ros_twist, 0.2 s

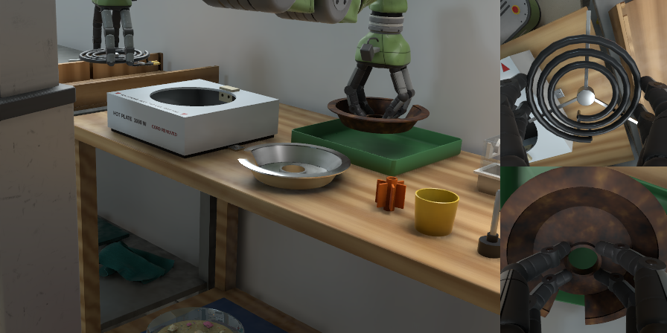R 641 -194 68, 0 0 -100, -3 100 0, 27, tips 19 -22 146, 18 21 146, -18 20 146, -18 -23 146. L 534 334 131, 0 0 -100, 61 79 0, 124, tips 18 70 147, 18 -70 146, -18 -72 147, -18 69 147. Base. Camera -589 -649 384, 82 48 -31, 51 -86 4

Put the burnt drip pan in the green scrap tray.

right_twist: {linear: {x: 0.002, y: -0.013, z: -0.007}, angular: {x: 0.00, y: 0.00, z: 0.00}}
right_gripper: {position: 0.012}
right_thumb: {thumb_x: 0.000, thumb_y: 0.000, thumb_z: 0.000}
right_index: {index_x: 0.000, index_y: 0.000, index_z: 0.000}
right_middle: {middle_x: 0.000, middle_y: 0.000, middle_z: 0.000}
right_ring: {ring_x: 0.000, ring_y: -0.006, ring_z: 0.006}
left_twist: {linear: {x: 0.000, y: 0.000, z: 0.000}, angular: {x: 0.00, y: 0.00, z: 0.00}}
left_gripper: {position: 0.109}
left_thumb: {thumb_x: 0.000, thumb_y: 0.000, thumb_z: 0.000}
left_index: {index_x: 0.000, index_y: 0.000, index_z: 0.000}
left_middle: {middle_x: 0.000, middle_y: 0.000, middle_z: 0.000}
left_ring: {ring_x: 0.000, ring_y: 0.000, ring_z: 0.000}
cmd_vel: {linear: {x: 0.000, y: 0.000}, angular: {z: 0.00}}
